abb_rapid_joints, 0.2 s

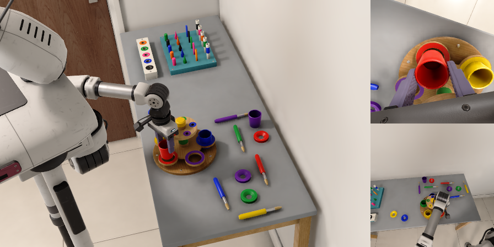R joints -89 88 93 140 94 89 122, 537 104 101, 0 0 -100, -14 99 0, 49. Torso joints 625. Base. Camera -9 -1046 1334, 36 65 -67, 83 -55 -10
MoveAbsJ [-89.4,88.0,93.3,139.6,93.8,89.1,121.6], vmax, fine, tool0;
g_MoveTo 48.6;
Set_torso [624.9];
Set_base [0.0,0.0,0.0];

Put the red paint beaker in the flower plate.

MoveAbsJ [-89.4,87.3,95.3,139.0,95.8,88.3,122.0], vmax, fine, tool0;
g_MoveTo 39.6;
Set_base [0.0,0.1,0.0];
